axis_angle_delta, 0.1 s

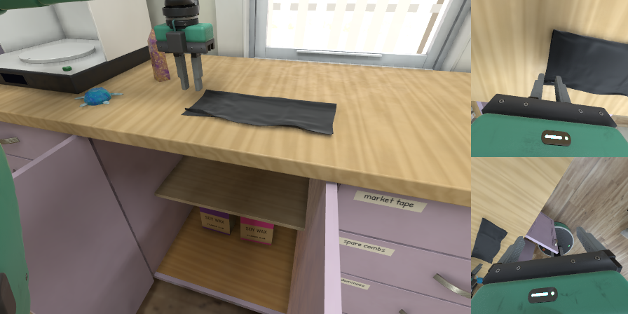R 642 -17 1156, 0 0 -100, 0 -100 0, 110. L 377 501 937, 1 -2 -100, 70 -72 2, 23. Camera 219 -20 1133, 36 71 -61, 88 -47 -2

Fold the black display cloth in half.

right position: 0.0 0.0 0.0; rotation: 0.82 -0.56 0.13 0.1
left position: 0.7 -0.6 -2.2; rotation: 0.87 0.48 -0.12 0.4; gripper: 1.9
